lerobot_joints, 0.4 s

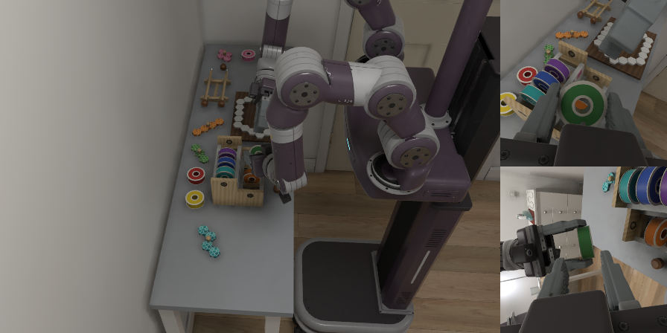R joints 7 29 30 115 -93 -61 78, 375 -29 234, 10 87 -49, 25 -49 -83, 40. L joints 7 30 37 120 -69 -61 -11, 378 44 199, 34 -78 -52, -93 -37 -6, 55. Torso joints 798. Base. Camera 351 891 1106, 4 -66 -75, -100 -6 0
{"right_j1.pos": 6.6, "right_j2.pos": 29.5, "right_j3.pos": 30.5, "right_j4.pos": 114.7, "right_j5.pos": -92.9, "right_j6.pos": -61.1, "right_j7.pos": 78.3, "right_grip.pos": 43, "left_j1.pos": 6.9, "left_j2.pos": 29.6, "left_j3.pos": 37.4, "left_j4.pos": 119.7, "left_j5.pos": -69.3, "left_j6.pos": -60.6, "left_j7.pos": -11.4, "left_grip.pos": 58, "t1.pos": 798.2, "forward.pos": 0.0, "left.pos": 0.0, "turn_left.pos": 0.0}

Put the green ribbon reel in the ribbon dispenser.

{"right_j1.pos": 0.8, "right_j2.pos": 32.7, "right_j3.pos": 32.7, "right_j4.pos": 111.9, "right_j5.pos": -85.3, "right_j6.pos": -60.9, "right_j7.pos": 74.5, "right_grip.pos": 43, "left_j1.pos": 6.9, "left_j2.pos": 29.6, "left_j3.pos": 37.4, "left_j4.pos": 119.7, "left_j5.pos": -69.3, "left_j6.pos": -60.6, "left_j7.pos": -11.4, "left_grip.pos": 47, "t1.pos": 798.2, "forward.pos": 0.1, "left.pos": -0.1, "turn_left.pos": 0.0}
